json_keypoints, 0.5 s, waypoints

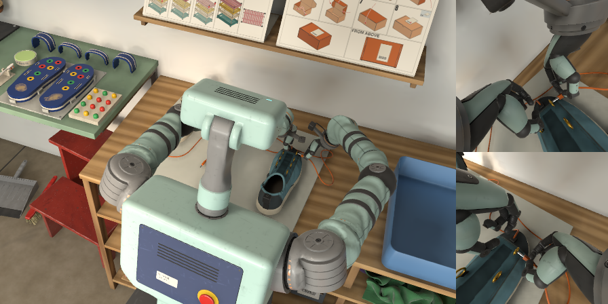R 656 -65 62, -44 39 -81, 90 13 -42, 0, tips 15 31 90, 16 45 92, 6 38 52. L 656 -7 89, -1 -9 -100, -100 -3 2, 6, tips 15 -26 91, 15 -53 92, 5 -37 62. Base. Camera -447 -247 1123, 66 28 -70, 43 -90 5
{"right": {"points": [708.6, -112.6, 158.8, 646.9, -66.6, 66.2, 664.8, -64.0, 57.7], "thumb": [14.9, 30.9, 90.3], "index": [15.9, 45.0, 92.1], "middle": [5.5, 37.7, 52.5]}, "left": {"points": [658.0, 4.3, 208.6, 643.6, -7.2, 89.3, 669.3, -6.4, 88.9], "thumb": [14.9, -26.3, 90.7], "index": [15.1, -52.6, 91.6], "middle": [5.5, -36.7, 62.3]}, "base": [0.0, 0.0, 0.000]}

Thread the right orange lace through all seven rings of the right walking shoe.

{"right": {"points": [709.0, -101.6, 161.9, 647.0, -55.0, 69.7, 664.9, -52.3, 61.2], "thumb": [16.9, 45.3, 81.9], "index": [18.7, 30.5, 81.6], "middle": [5.5, 37.7, 52.4]}, "left": {"points": [659.1, -2.4, 206.7, 644.9, -13.9, 87.5, 670.4, -13.1, 87.1], "thumb": [14.8, -26.4, 90.5], "index": [15.0, -53.0, 91.8], "middle": [5.5, -36.7, 62.4]}, "base": [0.0, 0.1, 0.000]}
